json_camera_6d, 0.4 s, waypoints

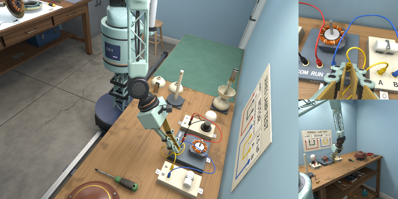R 116 217 941, 48 80 37, -40 57 -71, 11. Base. Camera 840, 10 -75 -66
{"arm": {"position": [0.116, 0.217, 0.941], "rotation": [0.780, -0.193, -0.595, -0.405, 0.570, -0.715], "gripper": 0.011}, "base": [0.000, 0.000, 0.000]}

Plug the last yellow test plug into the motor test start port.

{"arm": {"position": [0.114, 0.228, 0.950], "rotation": [0.783, -0.185, -0.594, -0.405, 0.572, -0.713], "gripper": 0.000}, "base": [0.000, 0.000, 0.000]}
